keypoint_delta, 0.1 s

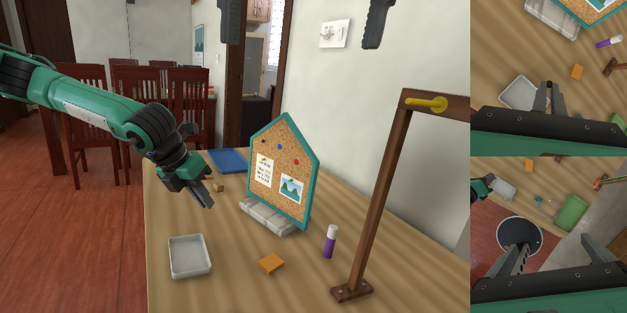R 47 -21 237, 0 100 0, 87 0 -50, 110. L -50 311 504, 48 86 17, 74 -30 -60, 8. Camera 446, 2 37 93, 100 -5 0

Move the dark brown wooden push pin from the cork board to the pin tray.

R500500500500500500500500500 L488534483472516498482509488
